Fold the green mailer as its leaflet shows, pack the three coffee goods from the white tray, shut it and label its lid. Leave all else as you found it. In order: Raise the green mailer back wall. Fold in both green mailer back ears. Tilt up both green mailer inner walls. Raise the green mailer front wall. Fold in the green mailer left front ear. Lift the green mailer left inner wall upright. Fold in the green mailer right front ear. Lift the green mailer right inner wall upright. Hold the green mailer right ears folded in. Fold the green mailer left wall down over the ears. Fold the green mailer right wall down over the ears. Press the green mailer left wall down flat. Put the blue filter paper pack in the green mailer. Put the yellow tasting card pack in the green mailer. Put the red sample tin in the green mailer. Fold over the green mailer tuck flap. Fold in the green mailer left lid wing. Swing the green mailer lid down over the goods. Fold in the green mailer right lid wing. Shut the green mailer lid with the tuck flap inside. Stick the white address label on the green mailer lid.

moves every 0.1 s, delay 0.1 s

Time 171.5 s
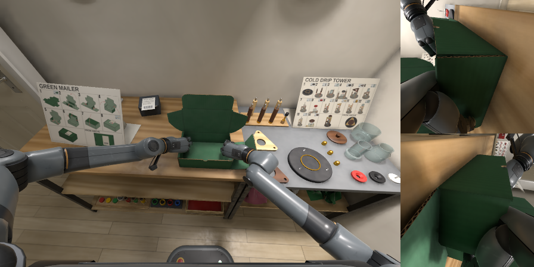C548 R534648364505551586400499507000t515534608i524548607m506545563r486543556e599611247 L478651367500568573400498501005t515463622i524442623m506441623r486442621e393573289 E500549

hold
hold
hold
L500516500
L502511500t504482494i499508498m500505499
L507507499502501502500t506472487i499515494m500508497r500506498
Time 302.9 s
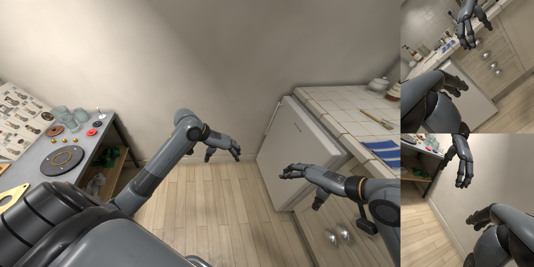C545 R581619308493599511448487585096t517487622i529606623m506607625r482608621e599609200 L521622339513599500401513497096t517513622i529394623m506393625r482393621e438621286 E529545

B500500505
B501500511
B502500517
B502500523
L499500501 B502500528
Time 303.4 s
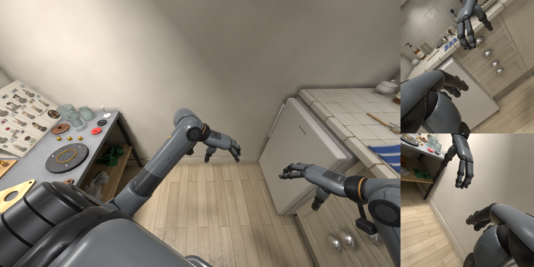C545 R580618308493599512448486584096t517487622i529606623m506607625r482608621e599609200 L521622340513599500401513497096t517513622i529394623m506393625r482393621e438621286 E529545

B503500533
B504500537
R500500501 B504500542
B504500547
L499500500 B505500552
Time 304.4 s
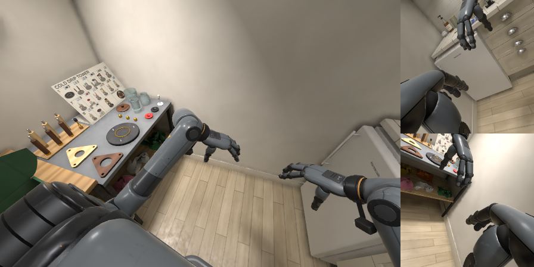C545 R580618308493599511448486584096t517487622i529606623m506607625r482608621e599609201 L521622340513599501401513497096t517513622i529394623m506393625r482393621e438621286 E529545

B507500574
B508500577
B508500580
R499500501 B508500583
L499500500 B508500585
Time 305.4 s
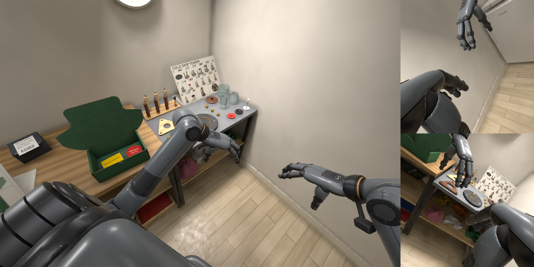C545 R580618308493599511448487584096t517487622i529606623m506607625r482608621e599609201 L521622340513599500401513497096t517513622i529394623m506393625r482393621e438621286 E529545

B509501589
B508501589
B508501587
B508501585
B509501584
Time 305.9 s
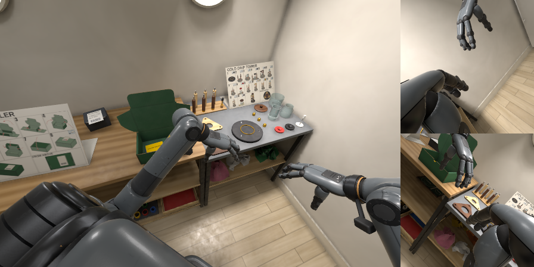C545 R580618309493599511448487584096t517487622i529606623m506607625r482608621e599609201 L521622340514599500401514497096t517513622i529394623m506393625r482393621e438621286 E529545

B508501583
B508501580
B507501577
R500499499 B507500574
B507500571
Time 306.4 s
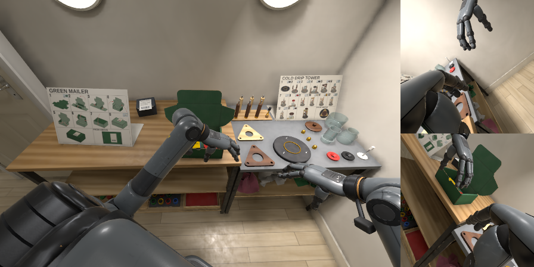C545 R580618308493599511448487584096t517487622i529606623m506607625r482608621e599609201 L521622340514599500401514497096t517513622i529394623m506393625r482393621e438621286 E529545

B507500568
B506500565
B506500561
B506500556
R500500499 B505500552
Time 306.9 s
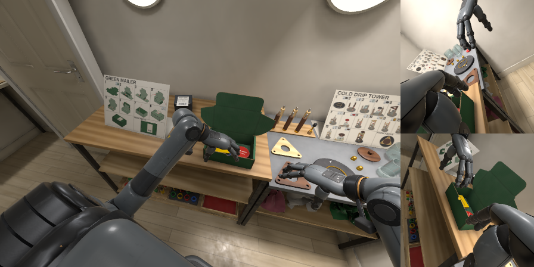C545 R580618308493599511448487584096t517487622i529606623m506607625r482608621e599609201 L521622340514599500401514497096t517513622i529394623m506393625r482393621e438621286 E529545

L501500500 B504500548
B504500543
B504500537
B504500532
L501500499 B503500528
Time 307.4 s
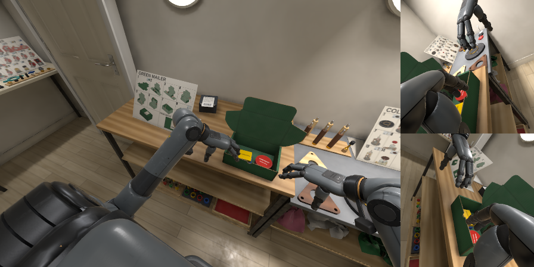C545 R580618308493599511448487584096t517487622i529606623m506607625r482608621e599609201 L521622340514599501401514497096t517513622i529394623m506393625r482393621e438621286 E529545

R501500499 B502500523
B501500517
B501500511
L501499500 B501500506
L501500500
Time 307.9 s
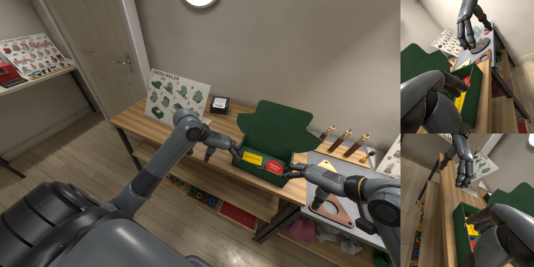C545 R581618308493599512448486584096t517487622i529606623m506607625r482608621e599609201 L521622340514599501401514497096t517513622i529394623m506393625r482393621e438621286 E529545

R501500500
hold
hold
hold
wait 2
E495500
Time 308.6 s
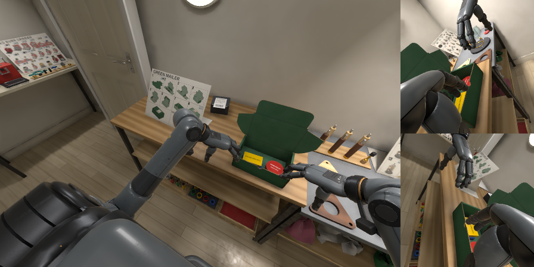C545 R581618308493599511448486584096t517487622i529606623m506607625r482608621e599609201 L521622340513599501401513497096t517513622i529394623m506393625r482393621e438621286 E529545

E475503
E445507
E417512
E404514
E413512
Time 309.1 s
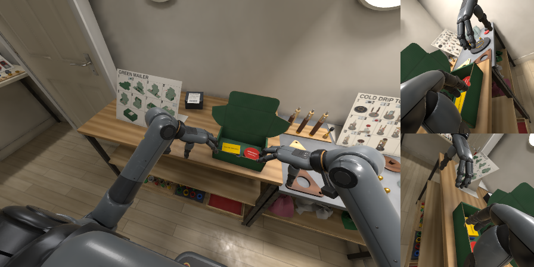C547 R555618328490599509426486566096t517487622i529606623m506607625r482608621e604608231 L489621341513599504406513469096t517513622i529394623m506393625r482393621e425620266 E512547

E441508
hold
hold
hold
hold
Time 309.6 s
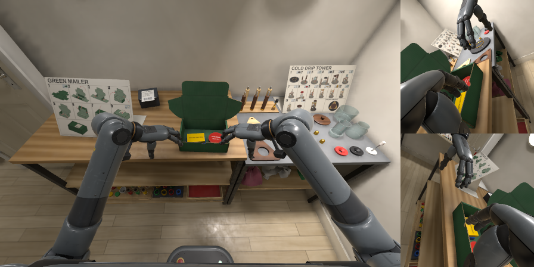C548 R534617338488599507414486549096t517487622i529606623m506607625r482608621e602608252 L467621337512599507414513450096t517513622i529394623m506393625r482393621e419619250 E500549

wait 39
Lt502499501i500501501
Lt523486503i501492497m500495499r500499499
Lt551456496i502481490m500482496r499490496
Lt558427477i504469478m500471490r498477489
Lt532411458i504470475m500464481r497472484
Lt495423457m500473482r497474480
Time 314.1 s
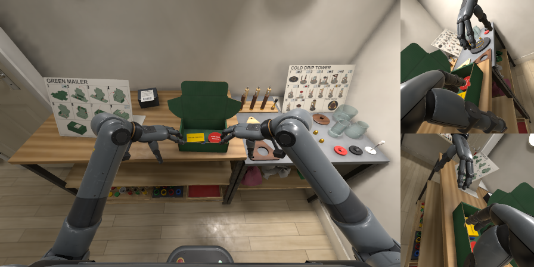C548 R534617338488599507414486549096t517487622i529606623m506607625r482608621e602608252 L467621337512599507414513450073t576461611i532372611m506369618r480377615e419619250 E500549

Li501491490r498485487
Lm500494494r499492492
Lt489493497i500498497
Rt502501500i500501500 Lt494496498i500499499
Rt524515503i501507497m500505499r500501499
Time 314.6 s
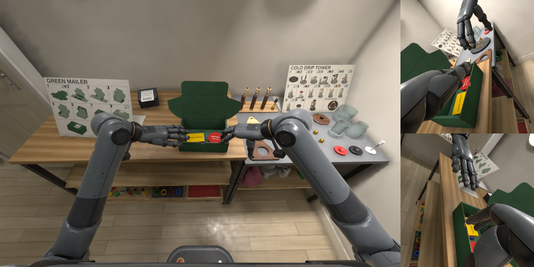C548 R534617338488599507414486549096t517487622i529606623m506607625r482608621e602608252 L467621337512599507414514450028t562399575i533360600m506348602r478356598e419619250 E500549

Rt552544495i502522487m500516496r499509496 Li500499498
Rt558573476i504531479m500534487r498520490 Lt501500500i500498497
Rt531589457i503529477m500533484r497528484 Li500499498
Rt493577456i502517485m500524485r497527480 Lt499500500i500497496
Rt477547473m500512490
